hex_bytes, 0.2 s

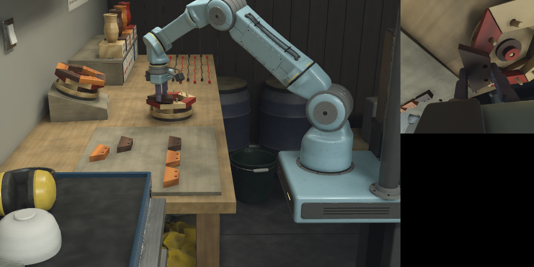R -143 512 1782, 1 100 0, 39 -1 92, 37. Camera 603, 0 34 94, 100 0 0

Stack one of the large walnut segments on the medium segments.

8017FF83E800800800FFB
